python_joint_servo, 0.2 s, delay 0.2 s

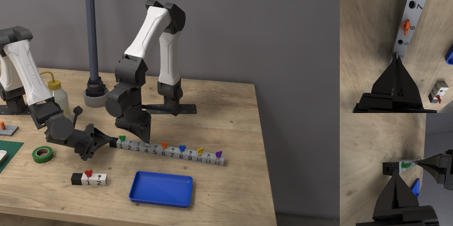R joints 40 29 118 -12 39 52, 280 88 32, -17 88 -45, -8 44 89, 0. L joints 29 2 121 57 91 -73, 305 215 43, 1 0 -100, 98 -21 1, 2. Camera 1117 256 710, -82 3 -57, 3 100 1
right.servo_j([0.701, 0.511, 2.062, -0.201, 0.675, 0.903])
right.gripper.move(0.000)
left.servo_j([0.503, 0.027, 2.114, 0.992, 1.581, -1.275])
left.gripper.move(0.002)

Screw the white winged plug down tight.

left.servo_j([0.508, -0.029, 2.171, 0.984, 1.578, -1.577])
left.gripper.move(0.000)
